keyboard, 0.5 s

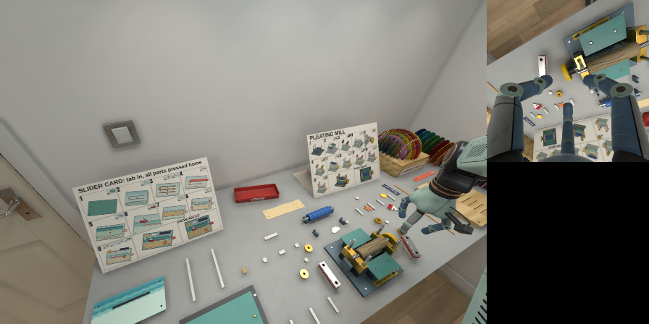R 522 501 341, 1 100 1, -85 0 53, 56, tips 0 -36 147, 31 18 147, -31 18 147. Base. Camera 668, 0 60 80, 100 0 0

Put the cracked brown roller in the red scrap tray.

> a92 f26 s14 e30
